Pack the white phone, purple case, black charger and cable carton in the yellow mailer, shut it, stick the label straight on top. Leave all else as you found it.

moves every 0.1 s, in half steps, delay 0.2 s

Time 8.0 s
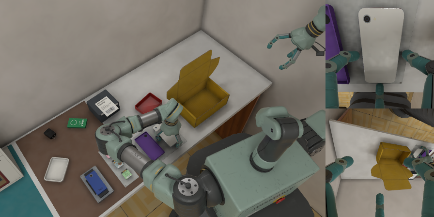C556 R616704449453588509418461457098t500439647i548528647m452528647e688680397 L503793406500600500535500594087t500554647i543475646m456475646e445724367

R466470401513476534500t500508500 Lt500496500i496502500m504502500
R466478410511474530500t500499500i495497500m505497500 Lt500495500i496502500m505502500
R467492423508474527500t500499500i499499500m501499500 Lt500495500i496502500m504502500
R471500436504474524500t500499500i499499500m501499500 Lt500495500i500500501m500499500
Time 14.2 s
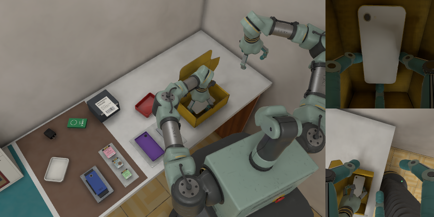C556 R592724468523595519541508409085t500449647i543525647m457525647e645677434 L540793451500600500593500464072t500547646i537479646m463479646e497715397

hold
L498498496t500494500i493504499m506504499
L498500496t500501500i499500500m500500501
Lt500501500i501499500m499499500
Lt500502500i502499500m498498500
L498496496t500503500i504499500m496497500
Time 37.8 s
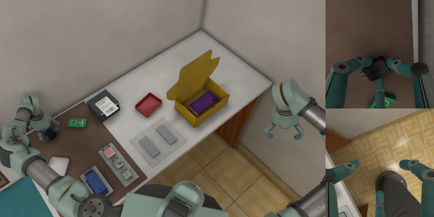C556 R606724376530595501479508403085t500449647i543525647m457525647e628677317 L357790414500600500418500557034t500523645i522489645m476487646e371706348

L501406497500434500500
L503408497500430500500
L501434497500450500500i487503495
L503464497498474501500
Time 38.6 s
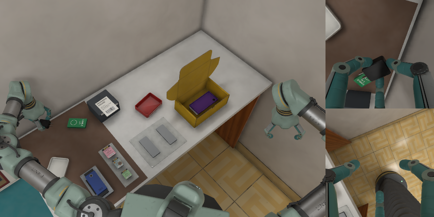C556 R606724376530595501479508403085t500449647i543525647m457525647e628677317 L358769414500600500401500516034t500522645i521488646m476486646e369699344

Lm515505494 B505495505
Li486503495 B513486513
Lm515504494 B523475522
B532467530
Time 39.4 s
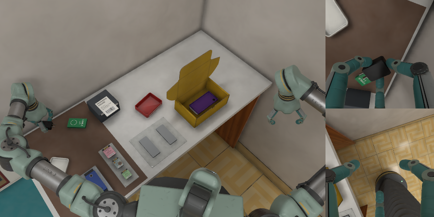C556 R614724399530595504488508401085t500449647i543525647m457525647e643677347 L363769411500600500400500506034t500522645i522488646m475486646e383699344

Lt500496499 B541459538
B535464533
B527472526
Li485502494m516504494 B518481517
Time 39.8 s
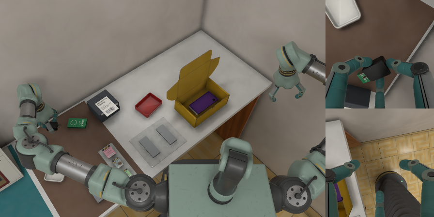C556 R620724426529595508500508400085t500449647i543525647m457525647e655677376 L369769409500600500400500494035t500522645i522488646m475486646e396699343

B508491508
hold
Lt500497499
hold
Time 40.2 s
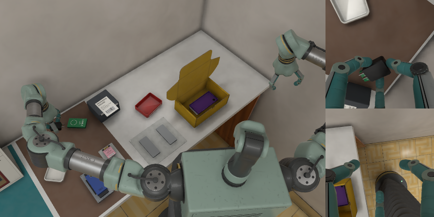C556 R622725436529595509504508400085t500449647i543525647m457525647e657677385 L371769409500600500401500490035t500522645i522487646m476486646e399699343

hold
hold
hold
Lm515503494
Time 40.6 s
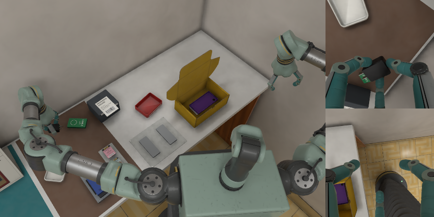C556 R620724435529595509504508400085t500449647i543525647m457525647e657677385 L370770407500600500401500490035t500522645i522487646m476486646e399699344

Lt500498499
Lm516503494
hold
hold
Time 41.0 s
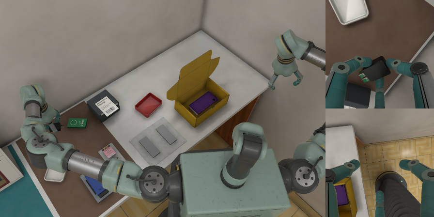C556 R621724436529595509504508400085t500449647i543525647m457525647e657677385 L370769408500600500401500490035t500522645i522487646m476486646e399699344

L504496500
L524492500500498500500
L565488503500494500500
L607482508500492500500
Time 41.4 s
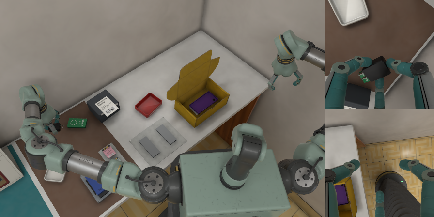C556 R620724436529595509504508400085t500449647i543525647m457525647e657677385 L370769408500600500401500490035t500522645i522487646m476486646e399699344

L630480511500490500500
L637478512500488500500
L638480514500488500500
L636480515500488500500
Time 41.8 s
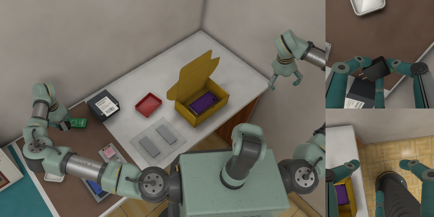C556 R620724435529595509504508400085t500449647i543525647m457525647e657677385 L388767410500600500401500485035t500522645i522487646m476486646e398698340

L636480515499488498500
L636482513499488498500e514486540
L637480510499488498500e518482549
L637480510500488500500
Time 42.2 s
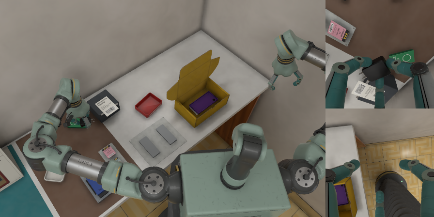C556 R621724436529595509504508400085t500449647i543525647m457525647e657677385 L411764413499600500403499478035t500522645i522487646m476486646e400697344

L636480513502488499500
L636482513502488499500
L636482513499488498500
L636480513499488498500
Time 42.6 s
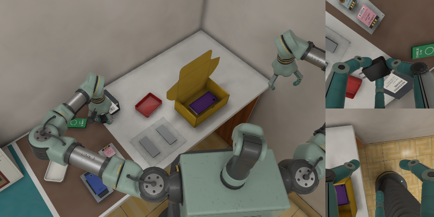C556 R621724435529595509504508400085t500449647i543525647m457525647e657677385 L435762415499600500404499471035t500522645i522487646m476486646e404695354

L636480513499488498500
L636480513500488500500
L636480513500488500500e567490590
L636482513500488500500e576488591
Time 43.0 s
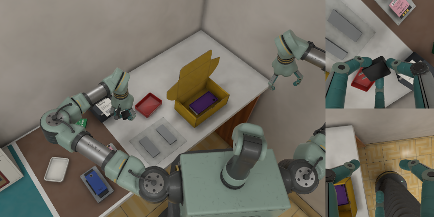C556 R621724436529595509504508400085t500449647i543525647m457525647e657677385 L458759418500600500407500464035t500522645i522487646m476486646e412693369

L636482513501490497500e584488587
L636482513501490497500
L634480514501488497500
L630484516500488500500
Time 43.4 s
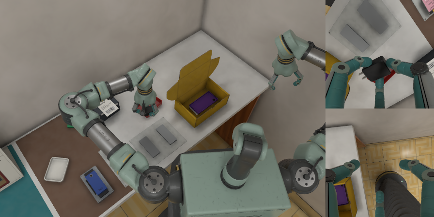C556 R621724436529595509504508400085t500449647i543525647m457525647e657677385 L482756421499600500410499457035t500522645i522487646m476486646e426691384

L628490521500488500500t500499499
L622500530500488500500
L616510542502488499500
L608522554502488499500t500498500
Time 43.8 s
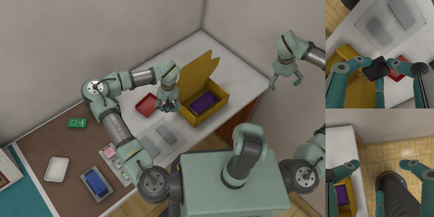C556 R621724436529595509504508400085t500449647i543525647m457525647e657677385 L505754424499600500413499451035t500523645i522487646m476486646e444691396

L600534565502488499500
L592542572501488497500
L587548579502488499500
L585552585502488499500
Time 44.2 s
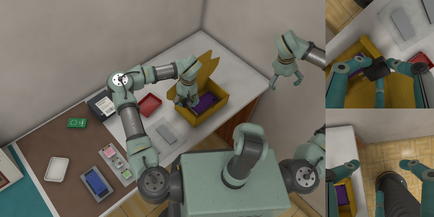C556 R621724436529595509504508400085t500449647i543525647m457525647e657677385 L524758435499600500417499444035t500523645i522487646m476486646e464695405

L585554586502488499500
L572544571502490499500
L543528542
hold
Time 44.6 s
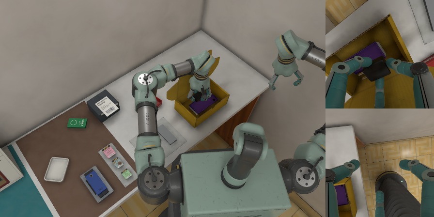C556 R621724436529595509504508400085t500449647i543525647m457525647e657677385 L540768449500600499421499438035t500523645i522487646m476486646e486702408

hold
hold
L495496498502498499500
hold
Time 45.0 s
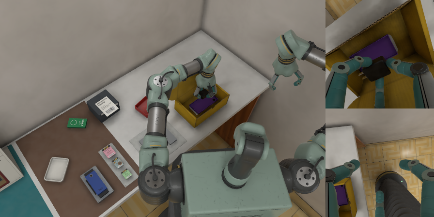C556 R621724435529595509504508400085t500449647i543525647m457525647e657677385 L544770453500600500422499437035t500523645i522487646m476486646e490703408

hold
hold
hold
hold
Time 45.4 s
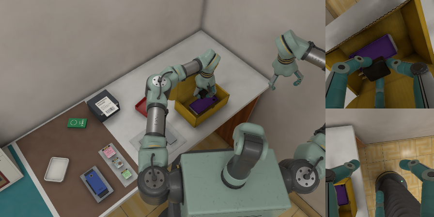C556 R621724436529595509504508400085t500449647i543525647m457525647e657677385 L544770453500600500423500436035t500523645i522487646m476486646e490703408

L494498496
L494498496
L494498496
hold
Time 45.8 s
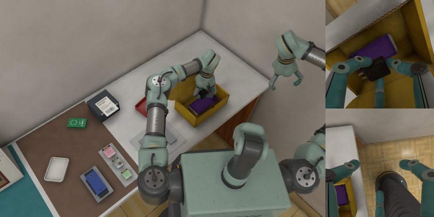C556 R621724436529595509504508400085t500449647i543525647m457525647e657677385 L543771453500600500423500436035t500523645i522487646m476486646e489703408

hold
L498502496
L498530496
L498562496
L498584495
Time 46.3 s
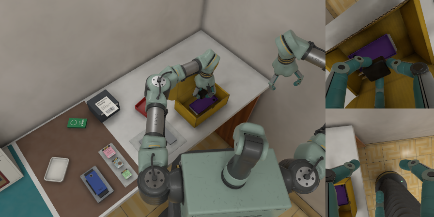C556 R621724436529595509504508400085t500449647i543525647m457525647e657677385 L543772453500600500423500436035t500523645i522487646m476486646e489704408

L498584495
L496566495
L497544497
L497522497
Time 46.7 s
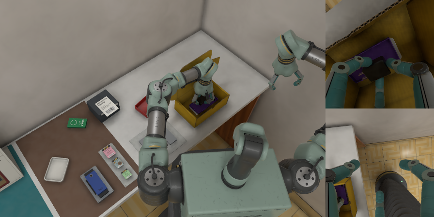C556 R621724436529595509504508400085t500449647i543525647m457525647e657677385 L543786453500600500423500437035t500523645i522487646m476486646e490714407

hold
hold
L498496496
hold
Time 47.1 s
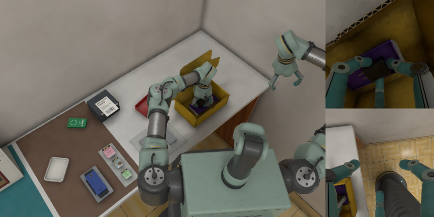C556 R621724436529595509504508400085t500449647i543525647m457525647e657677385 L543790453500600500423500437035t500523645i522487646m476486646e491716407

Lt500499500i489503496m512503496
L498498496i496501499m504501499
L498500496t500501500i500499500m499500500
L498502496t500502500i501498500m498499500
Lt500504500i502498500m498498500
L497494497t500505500i503498500m497498500
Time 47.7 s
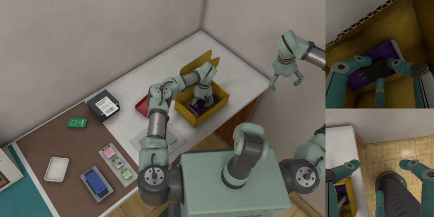C556 R621724436529595509504508400085t500449647i543525647m457525647e657677385 L543790453500600500423500436038t500524646i524487646m474485646e491716407

L497484497t500514500i511493500m488493500
L497450497t500521500i517490500m480488500
L498416496t500522500i518489500m479488500
L499392492t500515500m488493500
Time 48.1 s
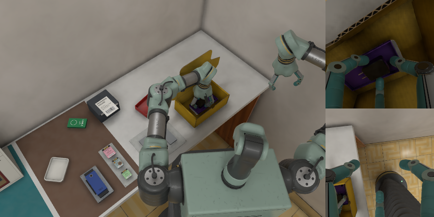C556 R621724436529595509504508400085t500449647i543525647m457525647e657677385 L543788453500600500423500437064t500538646i534481646m463479646e490715407

L498392481m497498500
L494420448
L488452415m502501500
L477478392498502501500
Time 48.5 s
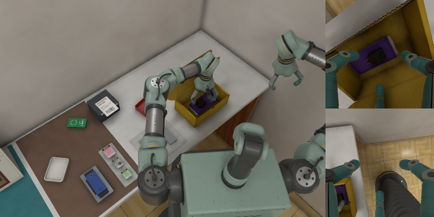C556 R621724436529595509504508400085t500449647i543525647m457525647e657677385 L543770450500600501423500437091t500553646i545474646m452472646e486703408

L463488389498506501500
L437490406500520500500
L411490426499536498500
L387488446497548499500
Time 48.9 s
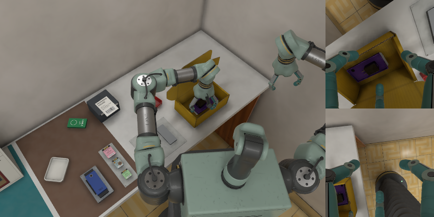C556 R621724436529595509504508400085t500449647i543525647m457525647e657677385 L537768433499600501420500440090t500553646i546473646m454473646e472701407

L375486458498552501500
L371486462498554501500
L369486463498554501500
L371486462498554501500
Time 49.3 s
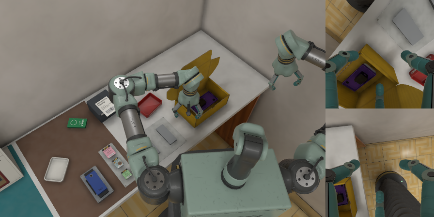C556 R621724436529595509504508400085t500449647i543525647m457525647e657677385 L517766424500600501406500466090t500553646i546473646m454473646e451698401

L372484464498552501500
L371486467500552500500
L369488474500552500500
L369492478500550500500
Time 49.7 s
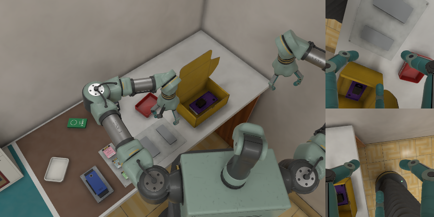C556 R621724435529595509504508400085t500449647i543525647m457525647e657677384 L495763419500600500400500497090t500553646i545473646m454473646e431694389

L369494487499548503500
L369498498499544503500
L369502507501542502500
L370504513500540500500
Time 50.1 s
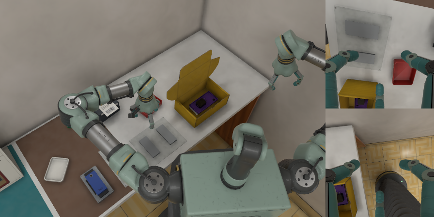C556 R621724435529595509504508400085t500449647i543525647m457525647e657677385 L472763416500600500404500526090t500553646i545473646m454473646e416692374

L370506518500540500500e464496446
L369506520500538500500
L369508520501538502500
L370506519501538502500
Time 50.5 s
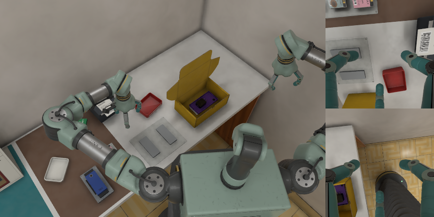C556 R621724435529595509504508400085t500449647i543525647m457525647e657677385 L449764419501600500413501549090t500553646i545473646m454473646e408692363

L370508519501540502500
L370506519501540502500
L369508520501540502500
L369506520501540502500
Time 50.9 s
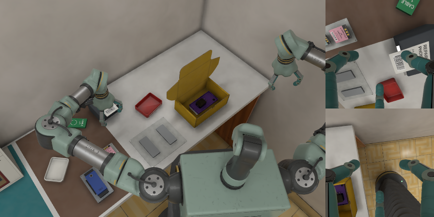C556 R621724435529595509504508400085t500449647i543525647m457525647e657677385 L426766423501600500426500567090t500553646i545473646m454473646e405693357

L369508520501540502500
L370506519501538502500
L379506518501536502500
L415502510501526502500
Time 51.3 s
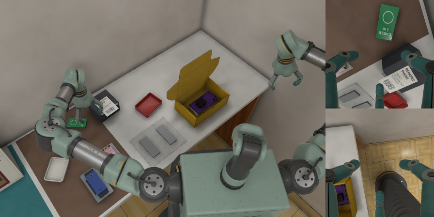C556 R620724436529595509504508400085t500449647i543525647m457525647e657677385 L403768427501600500444501583090t500553646i545473646m454473646e405695358

hold
hold
hold
hold
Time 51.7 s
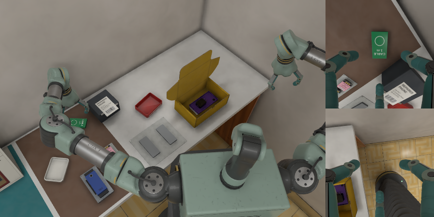C556 R620724436529595509504508400085t500449647i543525647m457525647e657677385 L391769429500600500454501589090t500553646i545473646m454473646e407696361

hold
hold
L504498500
L506498499
L506496499
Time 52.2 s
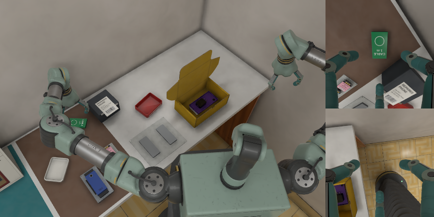C556 R621724436529595509504508400085t500449647i543525647m457525647e657677385 L392768429500600500454500589090t500553646i546473646m454473646e407696361

hold
hold
hold
L503542497t500498500i498501500m502501500
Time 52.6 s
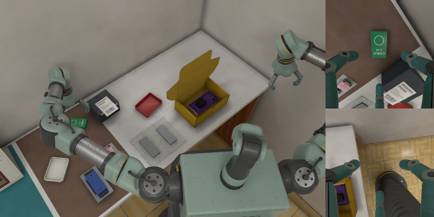C556 R621724435529595509504508400085t500449647i543525647m457525647e657677385 L392768429500600500454500589090t500553646i546473646m454473646e407696361

L502584495t500494500i495503500m505503500
L500612491
L501604493t500495500i495503500m505503500e513550523
L502584495t500495500i496503500m504503500
L502562495t500495500i496503500m504503500
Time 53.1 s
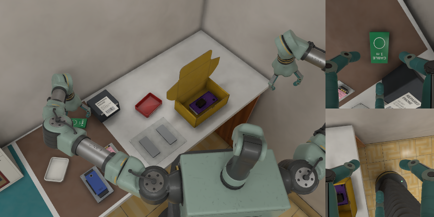C556 R621724436529595509504508400085t500449647i543525647m457525647e657677385 L392782429500600499454500589081t500548646i541476646m458476646e408704363

L500540496t500495500i496502500m504502500
L501522497t500496500i496502500m504502500
Lt500496500i496502500m504502500
Lt500496500i496502500m504502500
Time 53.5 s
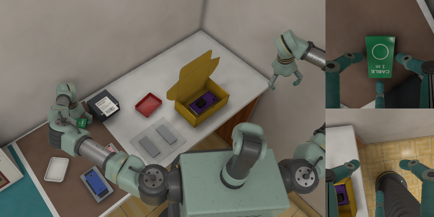C556 R620724436529595509504508400085t500449647i543525647m457525647e657677385 L392794428500600500454500589069t500542646i537479646m462478646e409708365

L503498497t500496500i496502500m504502500
L503498497500498500500t500496500i496502500m504502500
Lt500496500i496502500m504502500
Lt500501500i499500500m504502500
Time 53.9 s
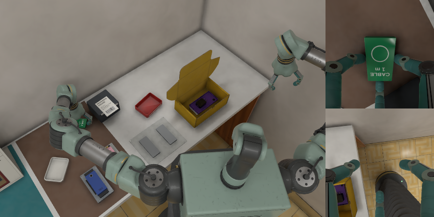C556 R621724435529595509504508400085t500449647i543525647m457525647e657677385 L392794428500600500454500589061t500537646i533481646m466480646e409708365

Lt500499500i498501500m502501500
Lt500494499i492504498m507504498
Lt500489497i487507496m512507496
Lt500489497i486509496m514508496
Li487509496m512507497
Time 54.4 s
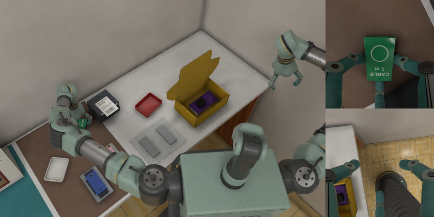C556 R621724435529595509504508400085t500449647i543525647m457525647e657677385 L392794428500600500453500588056t500535646i531482646m469482646e409708365

Li488510496m507504498
L502494499t500490497i488511496m504502499
L504486498i489511496m503501499
L506464495
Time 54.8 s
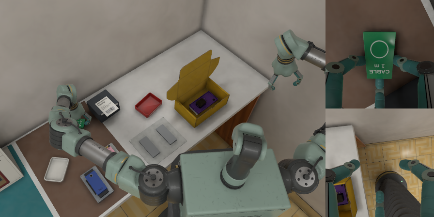C556 R620724435529595509504508400085t500449647i543525647m457525647e657677385 L392794428500600500453500588049t500534646i529481646m475486645e409708365

L517440488500502500500i490512496
L544428471500508500500
L574430455500514500500
L594436442500516500500i491513496
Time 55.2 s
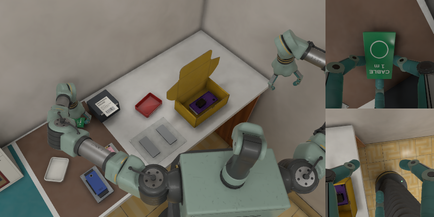C556 R620724436529595509504508400085t500449647i543525647m457525647e657677385 L394788428500600500453500588049t500534646i529482646m475485645e407703361

L603440436500516500500
L605442437500518500500
L605442437500518500500
L605442437499518498500
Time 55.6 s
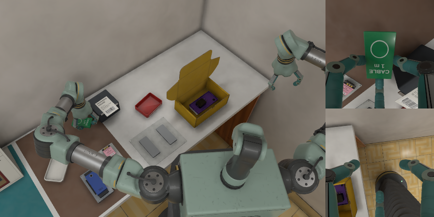C556 R621724435529595509504508400085t500449647i543525647m457525647e657677385 L409778418499600500462500592049t500534646i529483646m476485645e401698349

L605442437499518498500
L609444444497518499500i490513495m501502500
L610450452497520499500e506476513
L613458468497530499500e515470537
